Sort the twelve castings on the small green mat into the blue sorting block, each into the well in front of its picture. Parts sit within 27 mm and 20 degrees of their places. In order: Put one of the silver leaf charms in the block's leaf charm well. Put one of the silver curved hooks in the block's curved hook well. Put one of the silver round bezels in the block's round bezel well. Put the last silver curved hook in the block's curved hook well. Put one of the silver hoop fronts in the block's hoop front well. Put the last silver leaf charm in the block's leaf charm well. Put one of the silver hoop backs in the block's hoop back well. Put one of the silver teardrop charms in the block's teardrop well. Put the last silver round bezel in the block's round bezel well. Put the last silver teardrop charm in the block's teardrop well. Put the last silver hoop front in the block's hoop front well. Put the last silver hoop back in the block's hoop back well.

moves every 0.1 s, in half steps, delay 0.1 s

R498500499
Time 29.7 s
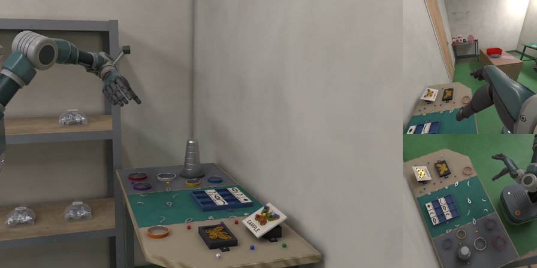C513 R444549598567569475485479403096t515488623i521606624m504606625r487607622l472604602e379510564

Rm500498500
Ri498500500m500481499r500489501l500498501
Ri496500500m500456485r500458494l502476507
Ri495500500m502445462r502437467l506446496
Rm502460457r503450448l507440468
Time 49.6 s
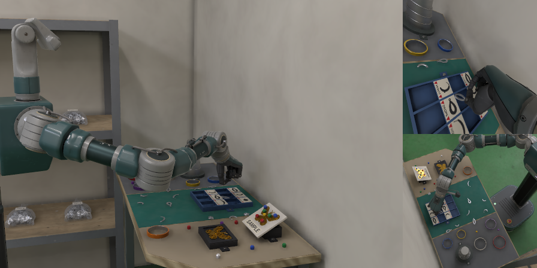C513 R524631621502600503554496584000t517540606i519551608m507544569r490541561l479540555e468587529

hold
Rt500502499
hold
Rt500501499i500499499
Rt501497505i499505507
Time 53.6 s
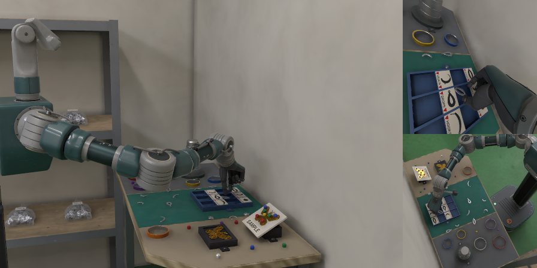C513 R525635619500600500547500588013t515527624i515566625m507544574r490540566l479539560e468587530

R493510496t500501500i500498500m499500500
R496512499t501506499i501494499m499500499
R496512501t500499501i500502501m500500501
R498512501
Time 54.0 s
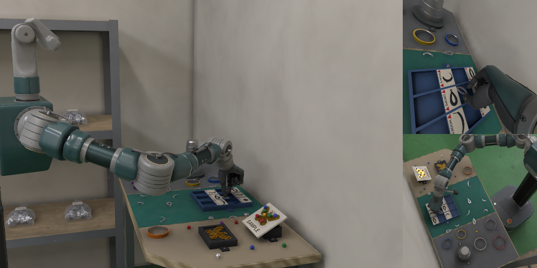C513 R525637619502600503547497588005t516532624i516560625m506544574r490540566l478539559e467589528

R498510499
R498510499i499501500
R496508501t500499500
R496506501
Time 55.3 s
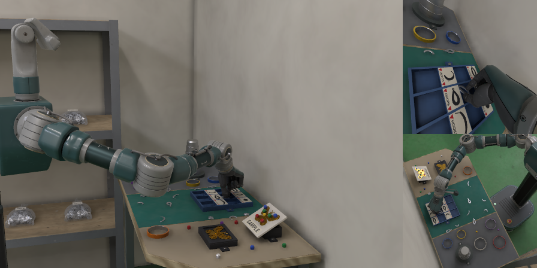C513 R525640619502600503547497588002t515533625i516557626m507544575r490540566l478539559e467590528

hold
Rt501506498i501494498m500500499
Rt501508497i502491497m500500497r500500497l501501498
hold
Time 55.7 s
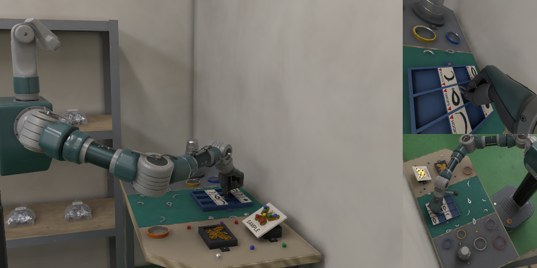C513 R525640619502600503547496588000t515538625i516553626m507544575r490540566l478539559e467590528

Ri501493498m500500497r500500497l501500497
R496502499m500500497r500500497l500500498
R496498499m500500497l500500498
R496494499m500500497r500500497l500500498
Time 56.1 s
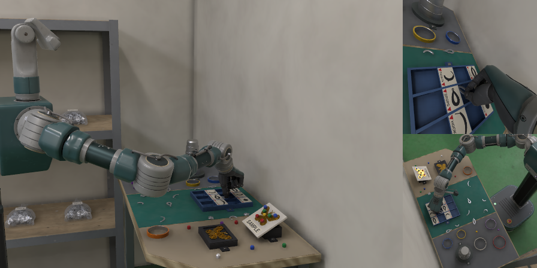C513 R525640619502600503547496588000t515539624i517550625m507544571r490540562l479540556e467590528

R496492501m500500497l500501498
R496488501m500500497r500501498l500501498
R496486501m500500497l500501498
R498488499m500501498r499501499e504490501
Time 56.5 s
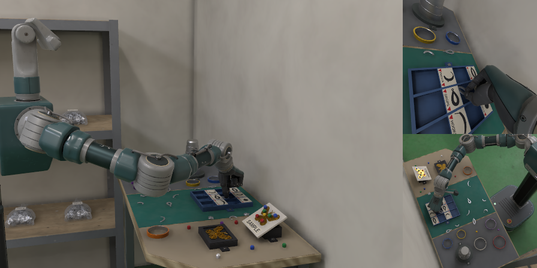C513 R525638619502600503547497588000t515539624i517550625m507544567r490540559l479541554e467590528

Rr499501499
hold
Rr500501499
hold
R495498503498500501500t501505498i501495498r500501500
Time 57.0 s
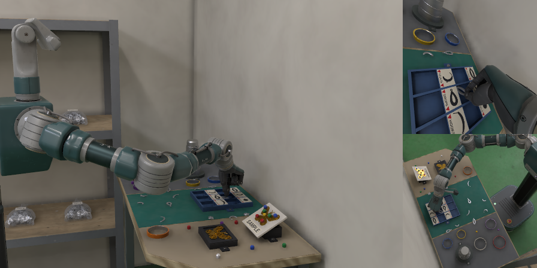C513 R525637619502600503547497588000t515539624i517550625m507545565r490542557l478541552e467588528

R495498505495500503500t501501500i500502500m500499504r500499504l500500502
R495498505493500502500t500495500i498510501m500498508l500499503
R493502502t500494500i498511500m500499508r500498507l501498506
R493502502i499508500m500500505r500499505
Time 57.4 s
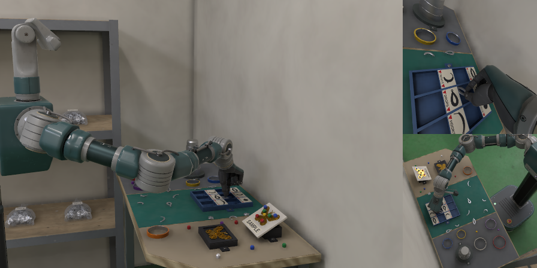C513 R524637619500600500547500588000t515538624i517553625m507544569r490541560l478541554e468588529

R496506501r500500504l501499504
R498506501l500500502
R498510501r500500501
R496510501
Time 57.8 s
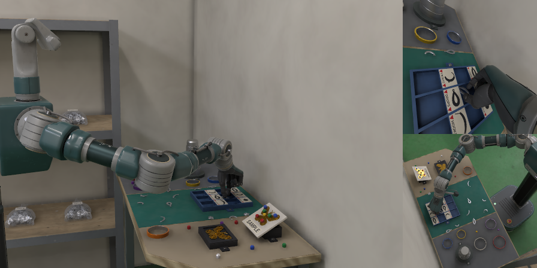C513 R524639619500600500547500588004t515533624i516561625m507544574r490541566l479539560e468588530

R496510501
R498508501
hold
R496506499i499500500
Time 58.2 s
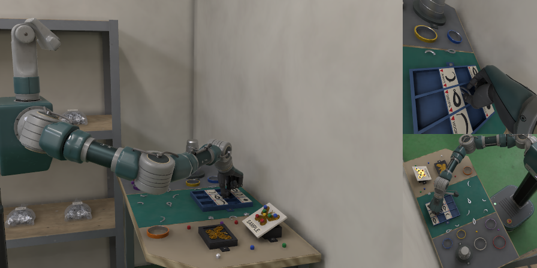C513 R524640619500600500547500588004t515533624i516560625m507544574r490540566l479539560e467589530

Rt501506498i501494498m500500499r500500498l500500499
Rt501512496i502488496m500500497r500500497l501500497
R496506499500500500500t501511497i502490497r500500497
R496502499502500499500t500499501i500502501m500500497r500500497l501501497
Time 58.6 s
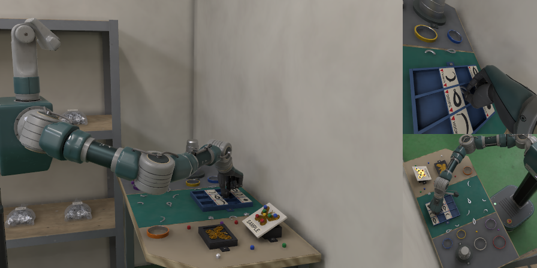C513 R524640619500600500547500588000t515539622i517553623m507544572r490540564l479539558e467589530

Rt500495502i499505502m500500497r500500497
R496504499502500499500t500496502m500500497l500501498
Ri499502500m500500499r500501499
R496502499
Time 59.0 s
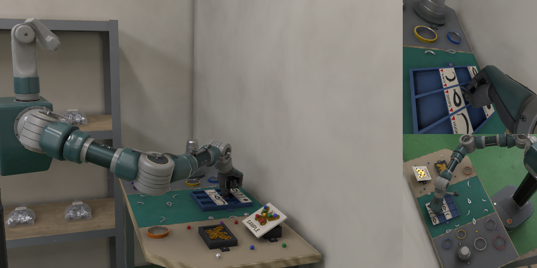C513 R524640619501600502547498588000t515537623i516557625m507544568r490540561l479540555e467590529

Ri500499500m500500501r500500501l500500501
hold
Rt500499500m500500501
hold
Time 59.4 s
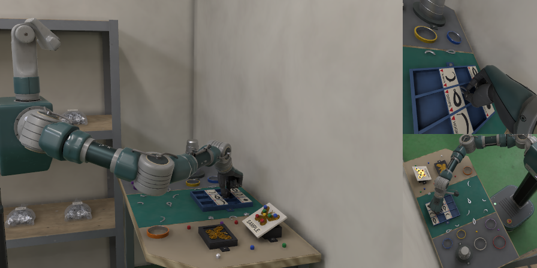C513 R524640619501600502547498588000t515537623i516557625m507544570r490541562l479540556e467590529

hold
R498500499
R498498499
R496496501
R496494501
R498492501
R498490499
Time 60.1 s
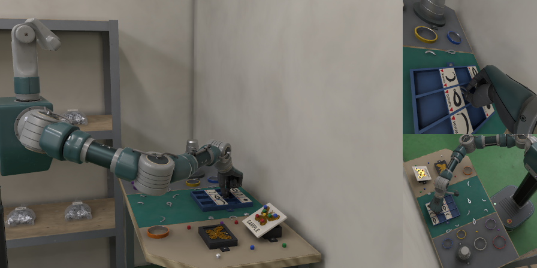C513 R524640619501600502547498588000t515537623i516556625m507544570r490541562l479540556e467589529

R498490501
R496490501t500499501i500501501m499500505r500500504l500499504
R496492501t500501501i500498501
Rt500502501i500497501
